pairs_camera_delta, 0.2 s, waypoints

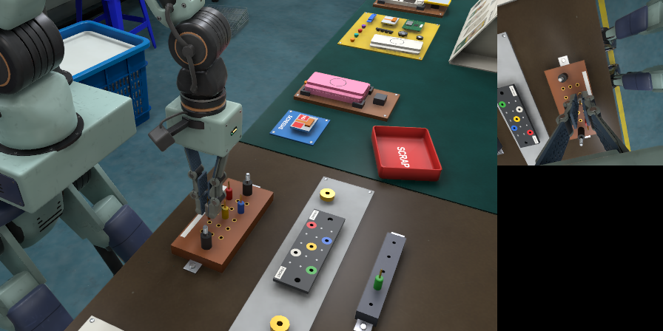R -65 61 836, -1 80 59, -90 -27 35, 10. Camera 613, 0 -80 -60

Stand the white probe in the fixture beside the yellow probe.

position x=+0 y=+6 z=+4 rotation rx=+0.2 ry=+0.1 rz=-0.1 grip=-10
